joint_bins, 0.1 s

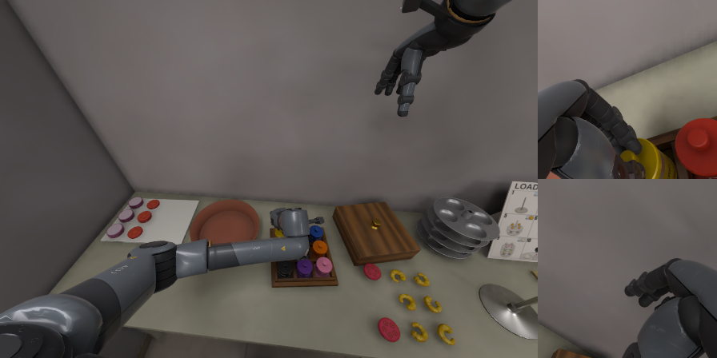R joints 85 70 -40 89 -103 96 -145, 577 -187 578, 0 0 -100, 100 0 0, 96, tips 17 -13 122, 29 106 123, 6 107 125, -18 107 121. L joints 41 22 -70 89 9 -89 101, 558 17 83, 0 0 -100, -88 -47 0, 7, tips 17 -33 124, 24 -56 124, 6 -57 125, -14 -43 57. Torso joints 813. Base. Camera 133 11 724, 73 10 -67, 14 -99 0

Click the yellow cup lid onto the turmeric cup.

128 128 128 128 128 128 128 255 128 128 128 128 128 128 128 128 128 128 128 128 127 127 127 124 127 131 129 0 128 128 128 128 128 128 128 128 128 128 128 128 128 128 128 128
